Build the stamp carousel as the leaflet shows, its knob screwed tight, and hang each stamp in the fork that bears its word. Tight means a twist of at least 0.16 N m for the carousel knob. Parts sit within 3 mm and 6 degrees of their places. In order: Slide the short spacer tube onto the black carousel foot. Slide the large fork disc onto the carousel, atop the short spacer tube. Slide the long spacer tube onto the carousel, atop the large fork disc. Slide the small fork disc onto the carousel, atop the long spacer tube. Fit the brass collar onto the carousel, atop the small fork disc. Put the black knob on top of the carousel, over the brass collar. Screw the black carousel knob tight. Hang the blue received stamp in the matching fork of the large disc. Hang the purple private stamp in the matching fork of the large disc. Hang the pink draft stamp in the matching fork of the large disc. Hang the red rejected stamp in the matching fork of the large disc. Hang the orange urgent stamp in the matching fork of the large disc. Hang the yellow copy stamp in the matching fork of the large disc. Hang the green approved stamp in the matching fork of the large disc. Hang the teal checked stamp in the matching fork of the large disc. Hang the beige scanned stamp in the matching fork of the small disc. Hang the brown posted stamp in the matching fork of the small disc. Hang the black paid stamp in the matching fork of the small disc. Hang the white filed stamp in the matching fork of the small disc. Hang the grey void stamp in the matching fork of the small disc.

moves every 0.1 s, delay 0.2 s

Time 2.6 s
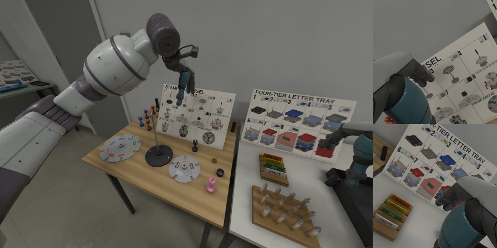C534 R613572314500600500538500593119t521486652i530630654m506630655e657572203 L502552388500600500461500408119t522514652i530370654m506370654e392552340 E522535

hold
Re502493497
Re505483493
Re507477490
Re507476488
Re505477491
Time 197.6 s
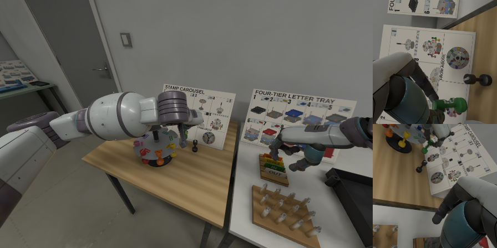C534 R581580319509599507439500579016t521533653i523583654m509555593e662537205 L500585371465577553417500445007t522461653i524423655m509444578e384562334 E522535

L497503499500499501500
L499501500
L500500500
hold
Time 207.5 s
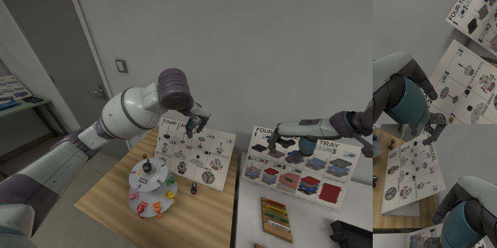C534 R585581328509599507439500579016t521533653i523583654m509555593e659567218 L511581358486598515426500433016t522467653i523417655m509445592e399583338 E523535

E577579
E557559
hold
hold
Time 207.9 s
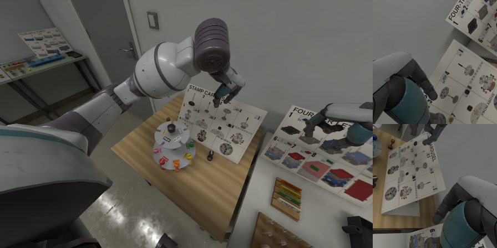C549 R607577306510599504462500592016t521533653i523583654m509555593e650562181 L544577355491598518411500454016t522467653i523417655m509445592e430579365 E538551

hold
hold
hold
hold
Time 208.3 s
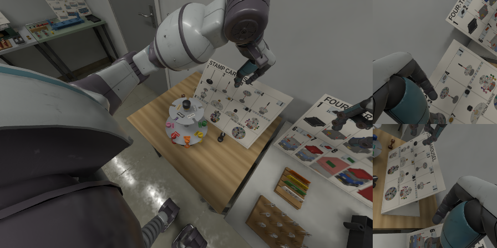C556 R615575296511599503472500596016t521533653i523583654m509555593e643561167 L557575351493598519407500464016t522467653i523417655m509445592e445577374 E544557

L503499505501503501500t500501500i500499500
L506499510502507501500t500503500i500497500
L509499515504510501500
L512499519505513502500
L514499521506516502500
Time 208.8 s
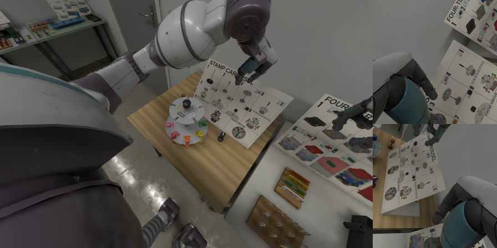C556 R615575296511599503472500596016t521533653i523583654m509555593e643561167 L559575354493597522404500471018t522469653i523415655m509445593e445576374 E544557

L514499522506518502500
L513500522507518501500
L513501522507518501500
L512503522507518500500
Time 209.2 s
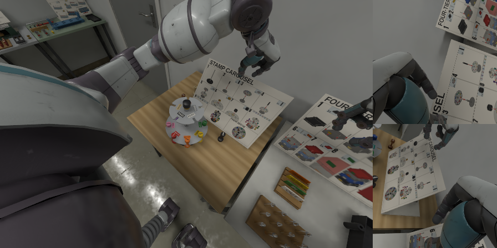C556 R615575296511599503472500596016t521533653i523583654m509555593e643561167 L565574364496594532400498495020t522470653i523414655m509445593e445574375 E544557

L511503522507517499500
L509504522507517499500
L508505524506518499500
L507506526506519498500
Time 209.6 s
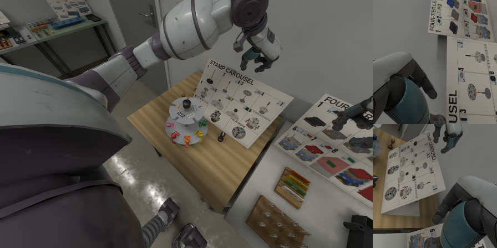C556 R615575296511599503472500596016t521533653i523583654m509555593e643561167 L571575374506590543402496521020t522470653i523414655m509445593e443573375 E544557

L506506527506518497500
L505506529505518497500
L504507532504518497500
L503509533504518496500
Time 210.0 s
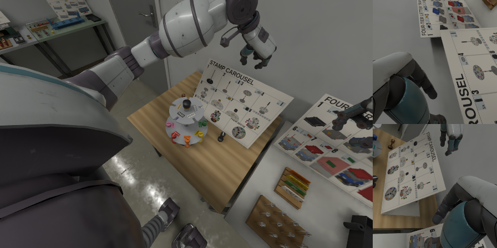C556 R615575296511599503472500596016t521533653i523583654m509555593e643561167 L575577385521586547412495547020t522470653i523414655m509445593e440573375 E544557

L502511534504519495500
L501513534504519495500
L500515532503518495500
L499518530503517494500
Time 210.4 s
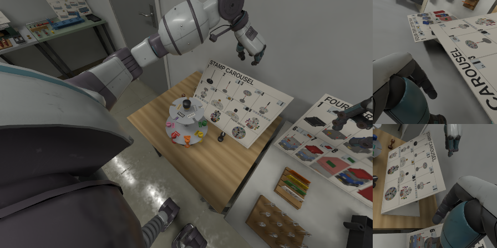C556 R615575296511599503472500596016t521533653i523583654m509555593e643561167 L577581400539581543428497570020t522470653i523414655m509445593e438574374 E544557

L499521528504517493500
L498526523504517493500
L498530519504517492500e507513495
L497535515504516491500e506515494
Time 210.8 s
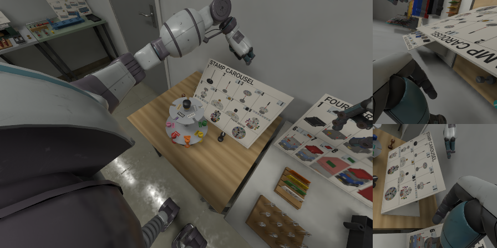C556 R615575296511599503472500596016t521533653i523583654m509555593e643561167 L577590412557575534449499586020t522470653i523414655m509445593e440579373 E544557

L497538510504515490500e506519492
L497543503504515490500
L497544499503514489500
L497540496502511490500
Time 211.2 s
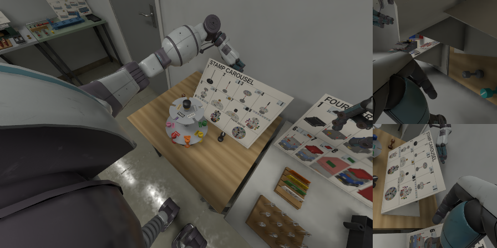C556 R615575296511599503472500596016t521533653i523583654m509555593e643561167 L577605417574564521472500596020t522470653i523414655m509445593e443586370 E544557

L498534494502508492500
L498525494502505494500
L499516495501503496500
L499508498
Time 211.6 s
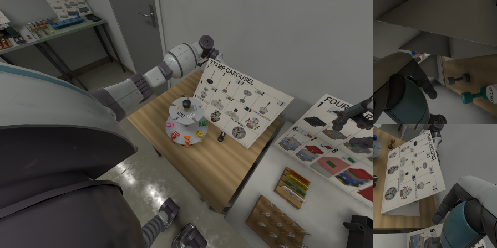C556 R615575296511599503472500596016t521533653i523583654m509555593e643561167 L576621414585552510488500599020t522470653i523414655m509445593e446596364 E544557

L500503499500501500500
L500500500
hold
L500501500e497497502
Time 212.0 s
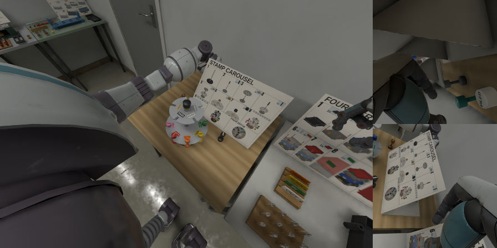C556 R615575296511599503472500596016t521533653i523583654m509555593e643561167 L576624413586550508490500600020t522470653i523414655m509445593e446598363 E544557

L500506500
L501511499
L503517499
L504521499
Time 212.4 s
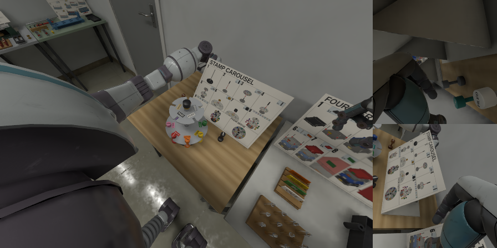C556 R614575296511599503472500596016t521533653i523583654m509555593e643561167 L576626413586550509490500600020t522470653i523414655m509445593e446598363 E544557

L505521500
L506518500t500498500i500502500
L505512500t499494500i500506500
L503507500t500491500i501509500
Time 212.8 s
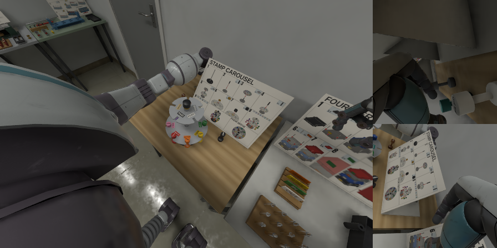C556 R614575296511599503472500596016t521533653i523583654m509555593e643561167 L578634413586550508490500600020t522470653i523414655m509445593e449601361 E544557

Lt500496500i501506500
Lt500496500i501506500
L500500500t500497499i500505499
Lt501486496i502514496m500500497
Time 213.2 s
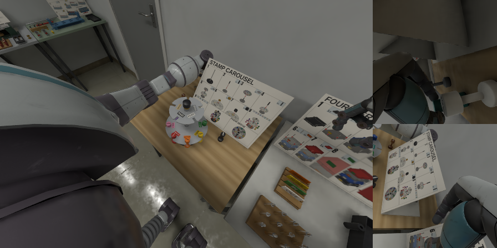C556 R614575296511599503472500596016t521533653i523583654m509555593e643561167 L579637413586550508490500600010t521463653i524421655m509445593e451602361 E544557

Lt503477492i504522491m500501496
Lt503475491i505524490m500500496
L500499500t503474491i504525490m500500496
L500495501m500500496
